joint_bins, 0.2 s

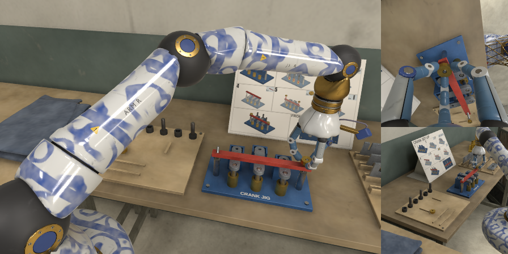R joints 23 61 -56 59 48 81 163, 469 -436 105, 0 1 -100, -61 79 1, 25, tips 0 -20 146, 18 11 146, -17 10 146. Torso joints 513. Base. Camera -106 -269 537, 81 20 -54, 24 -97 0

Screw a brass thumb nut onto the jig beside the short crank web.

128 128 128 128 128 128 128 45 128 125 129 131 130 128 125 130 129 128 128 128 128
